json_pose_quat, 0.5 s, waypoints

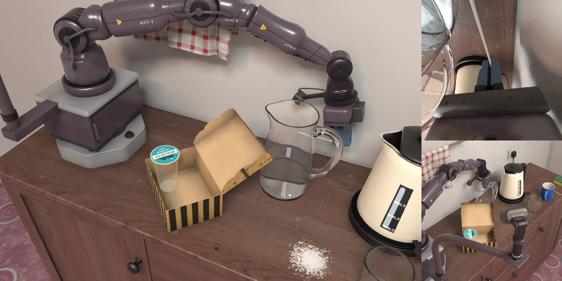R 606 132 913, 24 -1 -97, 5 100 0, 3. Camera 623 -595 1442, -34 70 -63, 90 43 0
{"arm": {"position": [0.606, 0.132, 0.913], "rotation": [0.123, 0.024, 0.992, -0.003], "gripper": 0.003}}

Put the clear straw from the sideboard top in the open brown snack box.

{"arm": {"position": [0.617, 0.108, 1.022], "rotation": [0.152, 0.079, 0.985, -0.013], "gripper": 0.006}}
